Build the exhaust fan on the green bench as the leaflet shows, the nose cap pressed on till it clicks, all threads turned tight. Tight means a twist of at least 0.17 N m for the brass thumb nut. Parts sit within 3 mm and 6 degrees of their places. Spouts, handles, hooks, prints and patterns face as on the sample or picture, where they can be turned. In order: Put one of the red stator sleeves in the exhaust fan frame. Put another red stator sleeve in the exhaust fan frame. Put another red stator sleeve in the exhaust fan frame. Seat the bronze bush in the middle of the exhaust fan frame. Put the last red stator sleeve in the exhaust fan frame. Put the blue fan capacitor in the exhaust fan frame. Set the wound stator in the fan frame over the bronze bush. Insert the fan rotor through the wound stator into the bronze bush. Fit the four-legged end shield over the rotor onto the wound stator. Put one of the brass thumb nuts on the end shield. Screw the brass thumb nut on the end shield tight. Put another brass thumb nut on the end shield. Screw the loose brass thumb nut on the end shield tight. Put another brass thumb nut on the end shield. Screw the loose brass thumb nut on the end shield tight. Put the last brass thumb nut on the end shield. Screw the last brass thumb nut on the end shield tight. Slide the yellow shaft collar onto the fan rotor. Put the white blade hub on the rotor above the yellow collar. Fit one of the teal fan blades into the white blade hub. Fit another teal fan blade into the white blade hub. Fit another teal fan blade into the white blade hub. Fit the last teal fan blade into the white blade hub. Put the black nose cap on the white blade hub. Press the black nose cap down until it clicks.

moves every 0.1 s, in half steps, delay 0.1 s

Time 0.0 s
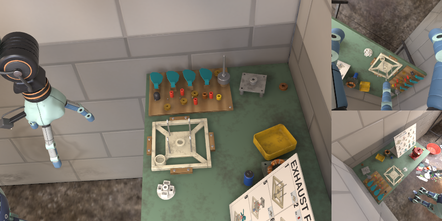C550 R417674387499600500491500600142t500418647i571541647m429541647e335587369

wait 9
R500504500t500501500i499500500m501500500
R500520500t500512500i490494500m510494500
R500532500
R500524500t500511500i491495500m509495500
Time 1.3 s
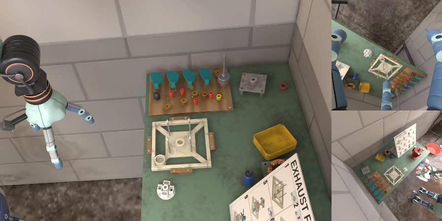C550 R417678387499600500491500600129t500428647i563536647m437536647e337587370

Rt500507499i491495499m509495499
R500500500t500506500i491495500m509495500
Rt500505500i491495500m509495500
Rt500506500i490494500m510494500
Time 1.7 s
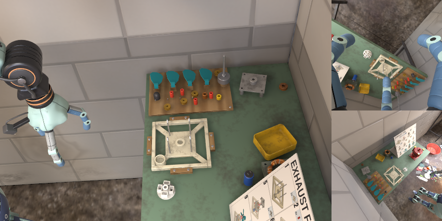C550 R417679387499600500491500600109t500436647i553531647m447531647e337587370

Rt500507500i490494500m510494500
Rt500508500i490494500m510494500 B504502501
Rt500508500i490494500m510494500 B511507504
Rt500508500i490494500m510494500 B521512507
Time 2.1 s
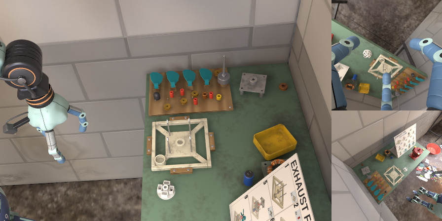C550 R418678388500600500490500600085t500444647i542524647m458524647e339587371

Rt500508500i490494500m510494500 B530517510
Rt500508500i489494500m511494500 B538523513
Rt500511500i489494500m511494500 B545527515
Rt500512500i489494500m511494500 B550530516
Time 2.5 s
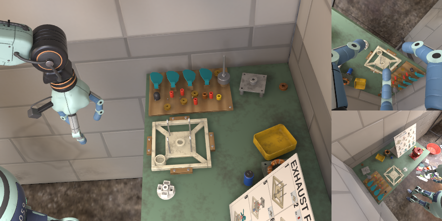C550 R432679402499600500487500599060t500455647i530517647m470517647e353587382

Rt500512500i489494500m511494500 B554532518
Rt500512500i495497500m505497500 B556533519
Rt500513500i495497500m505497500 B556534519
Rt500513500 B555533518
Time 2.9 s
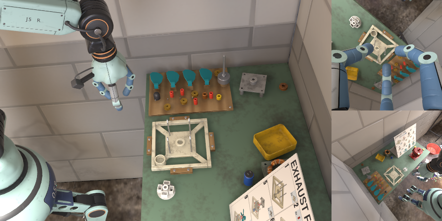C550 R454679425499600500481500598036t500470647i521512647m479512647e375587400

Rt500506498i489494496m511494496 B554532518
Rt500503500i498499500m501499500 B549529517
Rt500502500 B545527515
Ri504502501 B538523513
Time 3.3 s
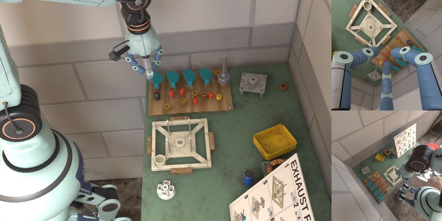C550 R471679447499600500476500597024t500477646i516509646m484509646e394587418

B530518510
B521512507
B513507504
hold
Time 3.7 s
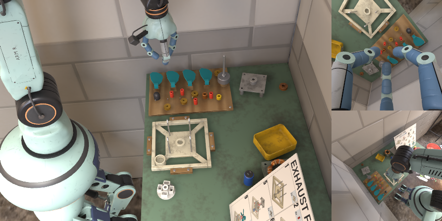C550 R479679457499600500474500596026t500479647i518511646m482510647e403587426

hold
hold
hold
hold
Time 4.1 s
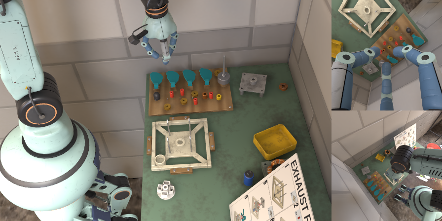C550 R479679456499600500474500596027t500479647i518511646m482510647e403587426

hold
hold
R507520506500502500500t500501500i499499500m501500500
R516542513500506500500t500503499i496498499m505497498
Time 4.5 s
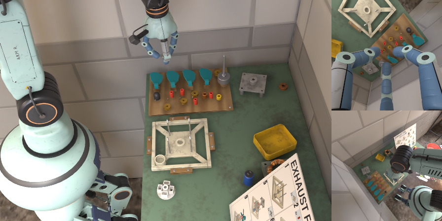C550 R479680457499600500474500597026t500479647i518511646m482510647e404587426

R527564520500512500500t500501500i500500501m501499499
R531580524500518500500i500500501
R532590528500522500500m498501501
R532594528501524497500
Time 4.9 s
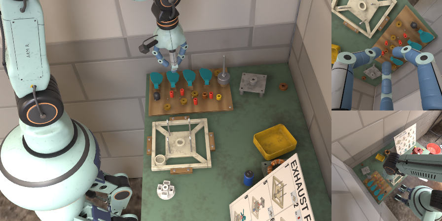C550 R486697462499600499487500599024t500480646i517510647m483509646e417590432

R534596527501526497500
R534594527502526499500
R534596527502526499500
R532594526501524497500
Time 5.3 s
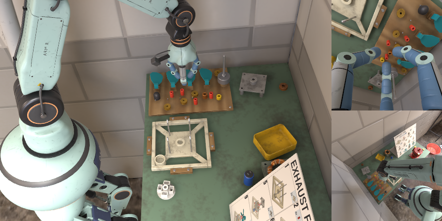C550 R493718468499600500506500600025t500480647i517510647m482510647e434598440

R528592523501520497500
R525590520499516498500
R516572513499512498500
R507552506
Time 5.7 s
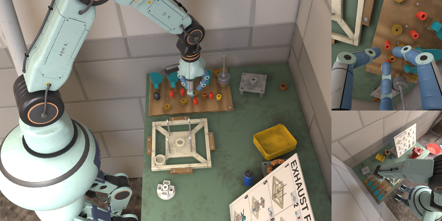C550 R498737472499600499519501598025t500480647i517510647m482510647e447608447

R503526501
R500508500502500499500
hold
hold
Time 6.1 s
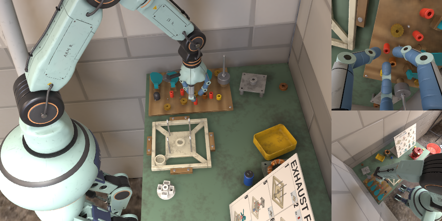C550 R498740473500600500519500598025t500480647i517510647m482510647e449610448

R502518499500506500500
R503536501500510500500
R503540501
R503534501500502500500
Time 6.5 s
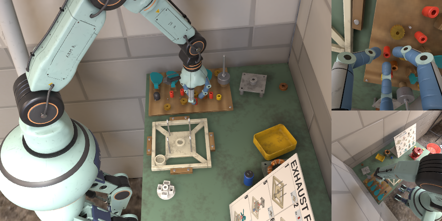C550 R499746473500600500524500597025t500480647i517510647m482510647e453613449

R500520500
hold
hold
R500500500
Rt500505500i495497500m505497500
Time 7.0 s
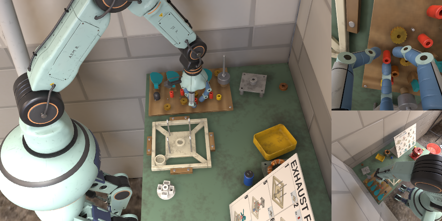C550 R499749473500600500524500597025t500480647i517510647m482510647e454615450

hold
Rt500505500i494497499m505497499
Rt500505500i494497499m506497499
Rt500505500i495497500
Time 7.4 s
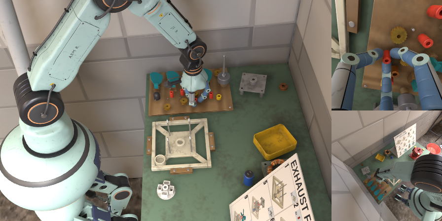C550 R499749473500600500524500597013t500486647i512507647m487507647e454615450

Rt500505500i495497500m504498500
Rt500504498i494496497m505497497
Rt500508495i488493492m511493493
Rt500513492i483490487m517490488
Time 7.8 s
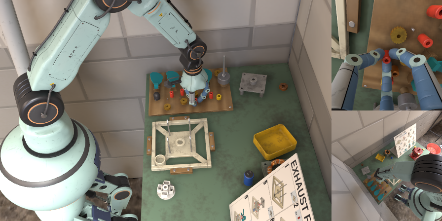C550 R499749473500600500524500597009t500487647i510506647m489506647e454615450

Ri485491489m515491490
hold
hold
R499482498t500512493
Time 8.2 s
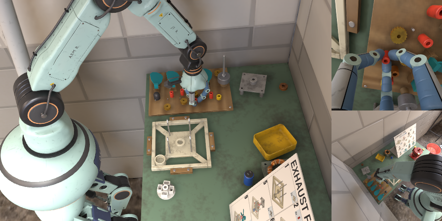C550 R499749473500600500524500597008t500487646i509506646m490506646e454615450

R498462494
R495446476500498500500
R492438456500494500500
R489438440500492500500i487490491
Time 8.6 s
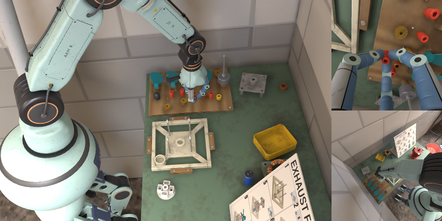C550 R498738468500600500522500598008t500487646i509506646m490506646e448608445

R486442430500490500500
R486446426498488501500
R485450422498488501500
R485456422498490501500
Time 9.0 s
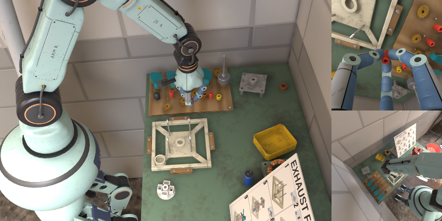C550 R495726452501600500514499599008t500487646i509506646m490506646e437599436

R485468429498492501500
R492490447498494501500
R496512467m513491491
R499512486
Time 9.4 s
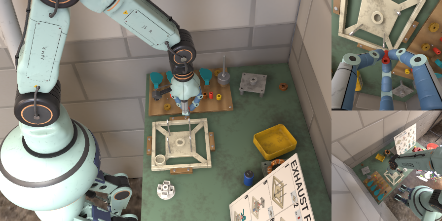C550 R493723440500600500509500600008t500487646i509505646m490506646e434596431

hold
hold
R500502500
R501504502
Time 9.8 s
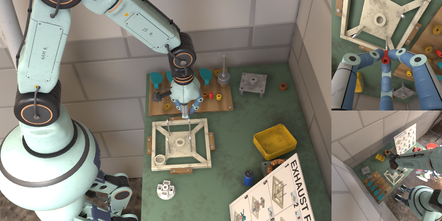C550 R492724439500600500510500600008t500487646i509505646m490505645e434597431

R501508502
R501508502
R501508504501498502500
R503508503
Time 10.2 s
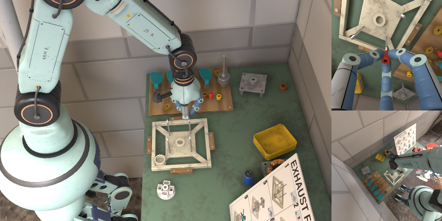C550 R493725440499600500509500600008t500487646i509505646m490505645e435597432

R503508501
R501506502
R500508500
R500508500t500513493i488490491m512491492
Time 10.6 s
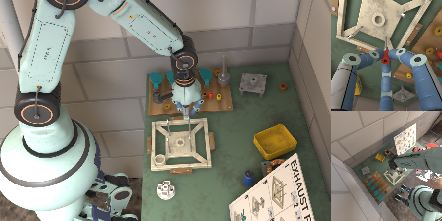C550 R493727440499600500509500600008t500487646i509505646m490505645e437598432

R500508500
R500508500
R500508500
hold
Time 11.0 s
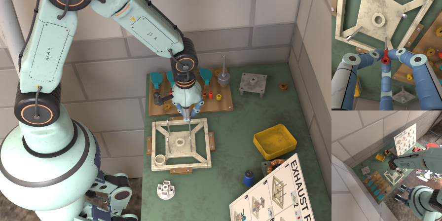C550 R493729440499600500509500600008t500487646i509505646m490505645e438599432

R500502500
hold
hold
R500518500
R500536500
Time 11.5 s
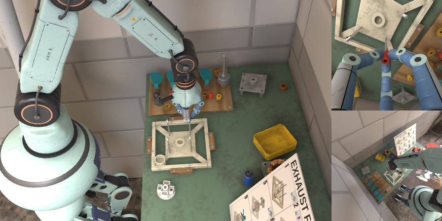C550 R493729440499600500509500600008t500487646i509505646m490505645e439600432

R500548500
R500552500
R500556500
R500556500
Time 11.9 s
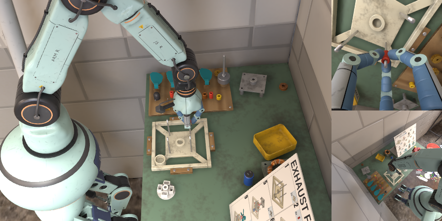C550 R493740440499600500509500600008t500487646i509505646m490505645e448605433

R500546500
R500534500
R500518500
hold
